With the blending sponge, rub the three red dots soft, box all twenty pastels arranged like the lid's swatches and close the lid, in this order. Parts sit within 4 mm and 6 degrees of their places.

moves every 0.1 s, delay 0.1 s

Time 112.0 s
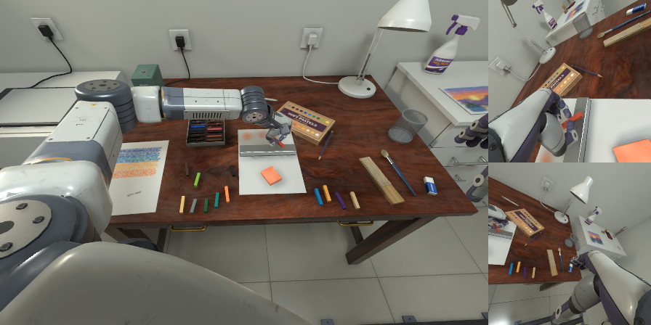C551 R582561300500600500548500588096t515488623i521606624m504606625r487607622l472604602e631531223 L520630382502600501431502428000t518465607i519445608m507456566r490458559l478459554e421567342

L433500537500467501500e470495488
L434500537500467501500e475495489
L434500537499467501500
L436501536499469501500
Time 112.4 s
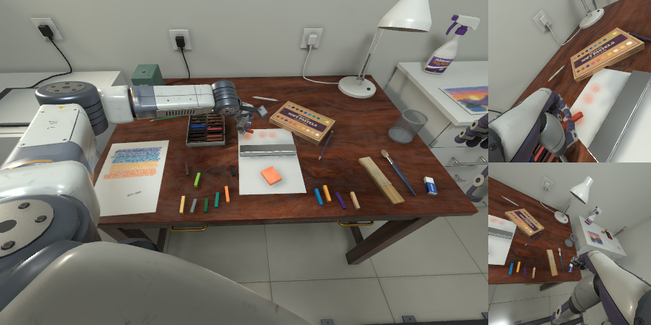C551 R582560300500600500548500588096t515488623i521606624m504606625r487607622l472604602e631531223 L496629395501600501465501406000t518465607i519445608m507456566r490458559l478459554e412565338

L443505532500472501500
L453510526500477501500
L470516516500485501500
L484518509500492500500
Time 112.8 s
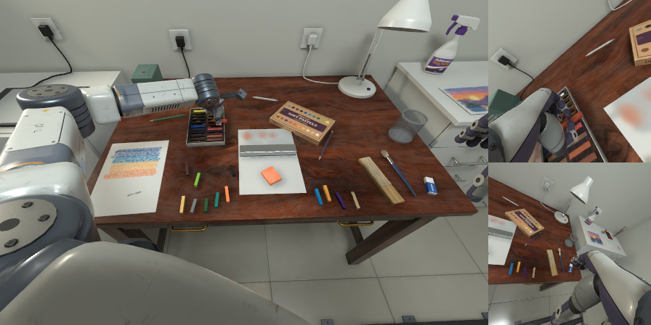C551 R582560300500600500548500588096t515488623i521606624m504606625r487607622l472604602e631531223 L472631408500600500504500400000t518465607i519445608m507456566r490458559l478459554e407566335

L495514503
L499508501
L501503500
hold
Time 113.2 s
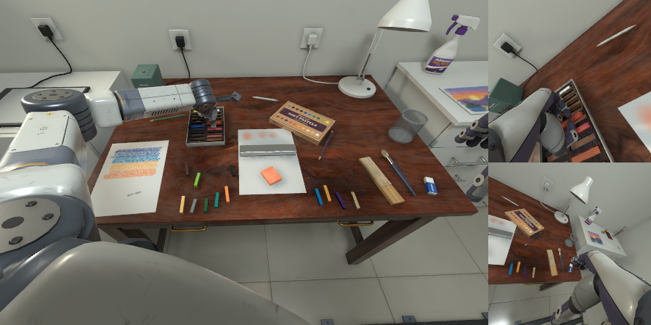C551 R582560300500600500548500588096t515488623i521606624m504606625r487607622l472604602e631531223 L468637411500600500511500401000t518465607i519445608m507456566r490458559l478459554e408568335

hold
hold
L500503501497502500500e502496502
L500505502495504500500
L500505503
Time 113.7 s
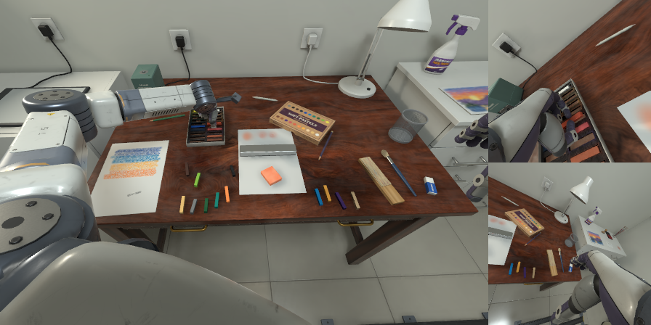C551 R582560300500600500548500588096t515488623i521606624m504606625r487607622l472604602e631531223 L468638411500600498509498400000t518465607i519445608m507456566r490458559l478459554e408567336

L500505502
L500503500
L501502498
L501502499
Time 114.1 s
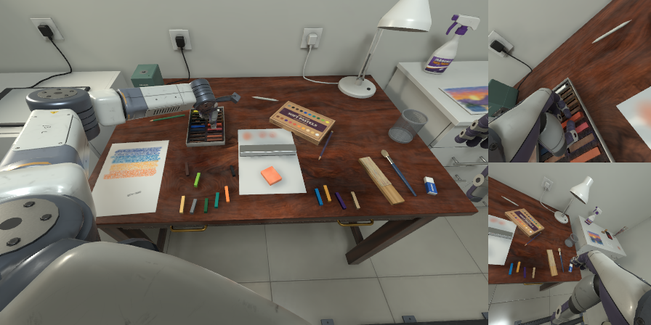C551 R582560300500600500548500588096t515488623i521606624m504606625r487607622l472604602e631531223 L468639411500600496508496400000t518465607i519445607m507456566r490458559l478459554e409567336

L501502501t499496498
L499502501
L497502500
hold
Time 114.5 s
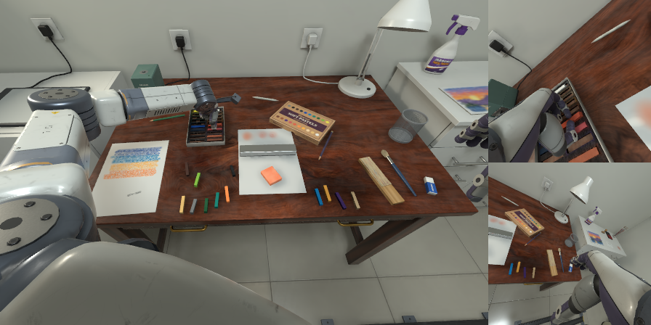C551 R582560300500600500548500588096t515488623i521606624m504606625r487607622l472604602e631531223 L468640411500600496508496400000t517465607i519445608m507456566r490458559l478459554e409568336

L500501500
hold
L501500500
hold
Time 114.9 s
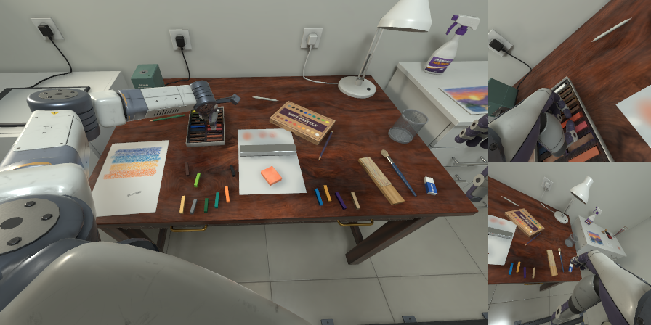C551 R582560300500600500548500588096t515488623i521606624m504606625r487607622l472604602e631531223 L468640411500600496508496400000t517465607i519445608m507456566r490458559l478459554e409568336

hold
L500499500t500498499i500502499
Lt501500500i500501500
L500498500t500502500i500498500
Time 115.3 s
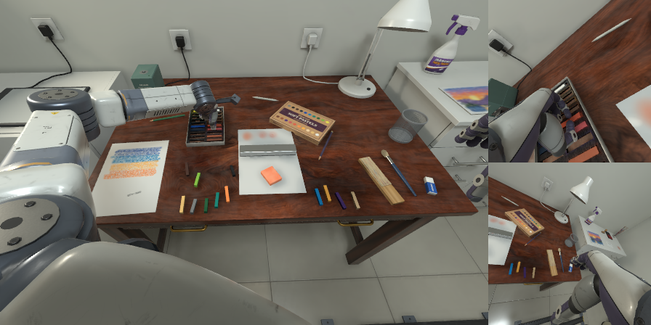C551 R582560300500600500548500588096t515488623i521606624m504606625r487607622l472604602e631531223 L468640411500600496508496400000t517465607i519445608m507456566r490458559l478459554e409568336

L500497500t500505500i499495500
L501489500499501500500t500504500i499494500m500500501r500500501l500500501
L505482497500503500500t500501500m500500502r500500502
L519476484501510499500m500501505r500499503l500501502
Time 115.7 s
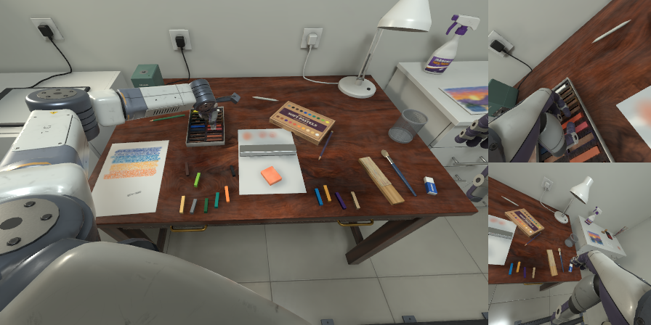C551 R582560300500600500548500588096t515488623i521606624m504606625r487607622l472604602e631531223 L468638411500600495507495400006t517469606i518441608m507456566r490458559l478459554e409567336

L535477470502518498500i500499500m500500506r500499503l501502503
L548485459502525498500m500500502r500500502l501502503
L553495455502528498500m500500502r500500502l501501503e501498501
L555501454502529498500m500500502l500500502
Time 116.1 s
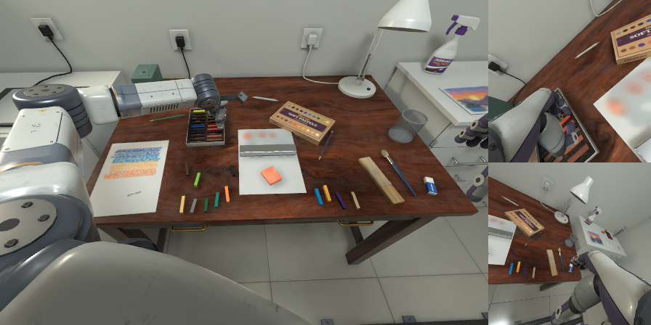C551 R582560300500600500548500588096t515488623i521606624m504606625r487607622l472604602e631531223 L480630401501600498485498401006t517468606i518438608m507456572r490458563l479461557e406565335

L556501454502529498500r500500501
L557501452502529498500r500501501l500500501
L556501453502529498500e519506509
L556501453502529498500r500501501e523504511
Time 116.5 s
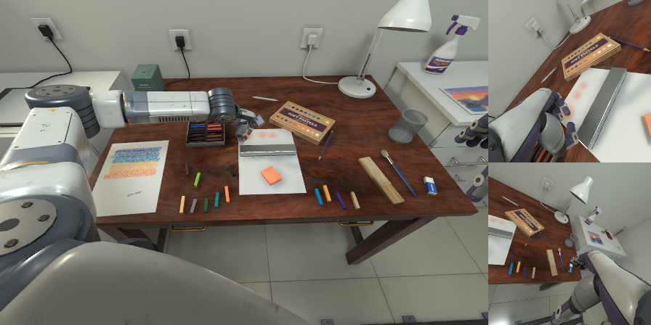C551 R582560300500600500548500588096t515488623i521606624m504606625r487607622l472604602e631531223 L503630382503600500448501415006t517468606i518438608m507456574r490458564l478461559e410567337

L555501455502529498500r500501501e527503512
L555501454502529497500
L555500454502529497500
L553501455502528498500
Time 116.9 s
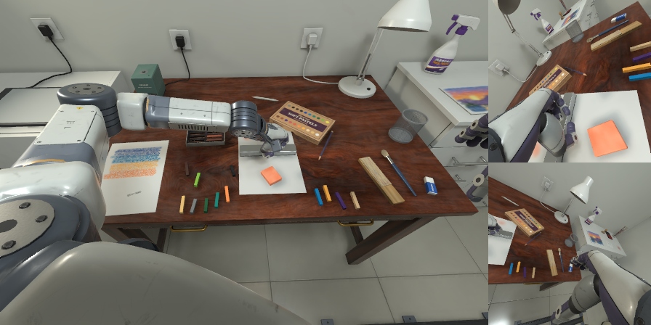C551 R582560300500600500548500588096t515488623i521606624m504606625r487607622l472604602e631531223 L525630364506600502418506443006t517468606i518438608m507456574r490460566l478461559e421568341

L552501457502527498500
L546503462501524498500e540501508
L539506468501520498500e536502505
L527511478501514499500e526505502
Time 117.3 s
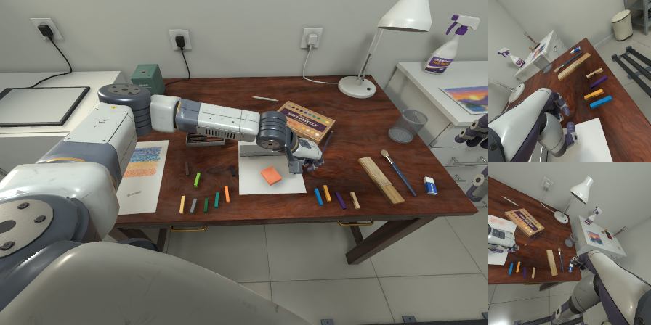C551 R582560300500600500548500588096t515488623i521606624m504606625r487607622l472604602e631530223 L546631346509600501403509477006t517468606i518438608m507456574r490460566l479461559e437571345

L516515486501509499500e517507500
L506512494
L501506498
L499503500
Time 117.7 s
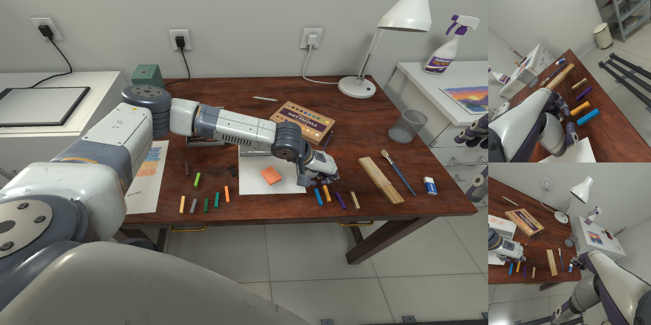C551 R582561300500600500548500588096t515488623i521606624m504606625r487607622l472604602e631531223 L554636340510599502401510492006t517468606i518438608m507456574r490460566l479461559e445572346

hold
hold
hold
L501503494
L501507487
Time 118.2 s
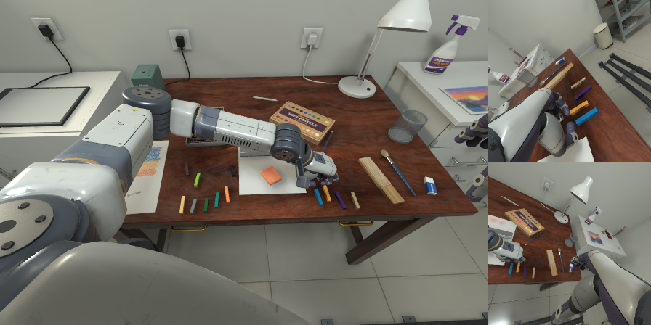C551 R582561300500600500548500588096t515488623i521606624m504606625r487607622l472604602e631531223 L554637340510599501401510492006t517468606i518438608m507456574r490460566l479461559e445573345

L502511483
L502512484500501500500
L501510489
L500507494
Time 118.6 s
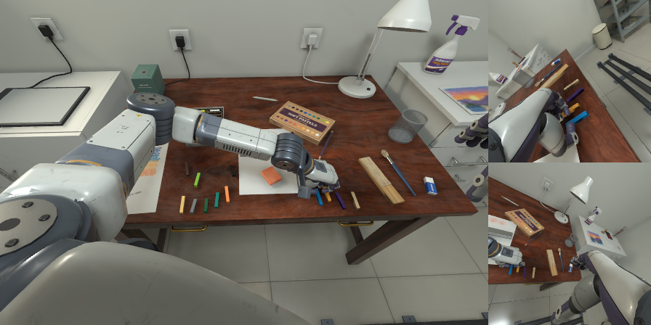C551 R582560300500600500548500588096t515488623i521606624m504606625r487607622l472604602e631531223 L555641333510599501401510493006t517468606i518438608m507456574r490460566l479461559e446578344

L500504498
hold
hold
hold
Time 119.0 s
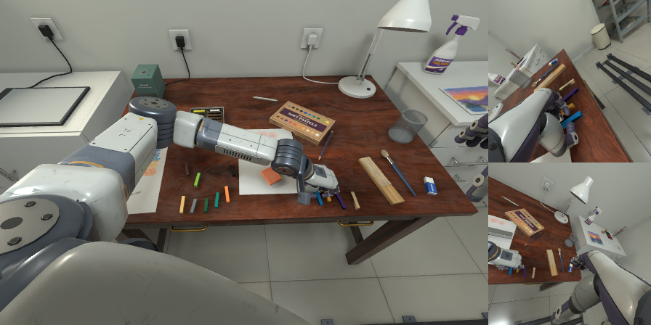C551 R582561300500600500548500588096t515488623i521606624m504606625r487607622l472604602e631531223 L555643332510599501401510493006t517468606i518438608m507456574r490460566l479461559e446578344

Lt500495500i500505500
hold
Li501505500
Li501505500
Lt500503500i500501500
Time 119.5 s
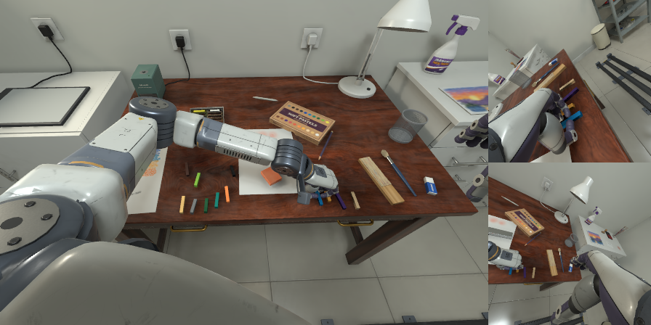C551 R582561300500600500548500588096t515488623i521606624m504606625r487607622l472604602e631531223 L555642332510599501401510493000t517464607i518443608m507456574r490460566l479461559e446578344

Lt500501498i500503498m500500499r500500499l500500499
L500495500t501499498m500500497r500500497l501500497
L500485500t501497498i501504498
L492474507500496500500t501497499m500500497r500500497
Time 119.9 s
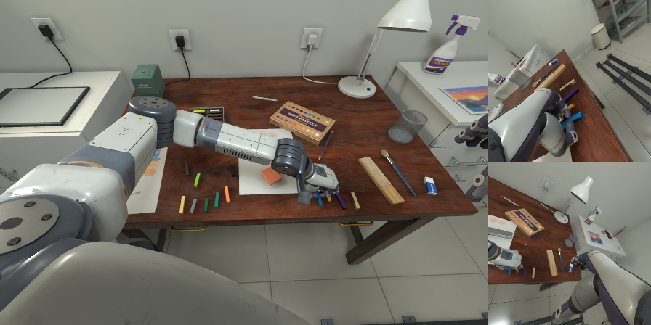C551 R582561300500600500548500588096t515488623i521606624m504606625r487607622l472604602e631531223 L555641332510599501401510493000t517465606i519445607m507456572r490460564l479461558e446578344

L476467519499489500500t500497499m500500497r500500497l500499498
L459472532499482501500i500503499m500500497e457483499
L446484542498476501500m500500497r500499498l500499498e449488493
L441495546498474501500r500499498l500499498e449490489
